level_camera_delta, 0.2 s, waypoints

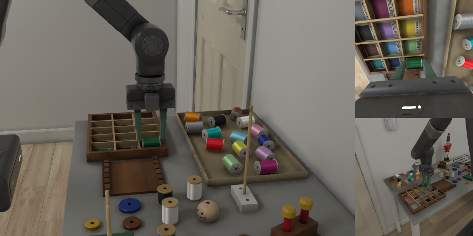R -60 423 932, 0 100 0, 99 0 17, 45. Base. Camera 471, 0 38 93, 100 -1 0

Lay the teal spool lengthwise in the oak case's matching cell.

R501492500500500500500 B500500500
